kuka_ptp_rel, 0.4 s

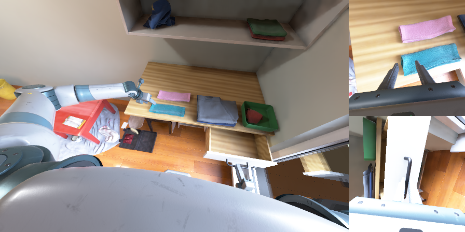R joints -39 13 9 93 -30 11 134, 319 -395 713, 89 0 -45, -45 -1 -89, 12. L joints 59 53 -88 102 50 -49 55, 634 287 885, 39 -18 -90, -12 -98 14, 56. Torso joints 871. Base. Head 10 58. Camera 123 11 1582, 52 9 -85, 17 -98 0

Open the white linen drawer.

R: PTP_REL {A1 -0.35, A2 -0.20, A3 0.18, A4 0.04, A5 0.16, A6 0.34, A7 -0.30}
R: GRIP(0.0)
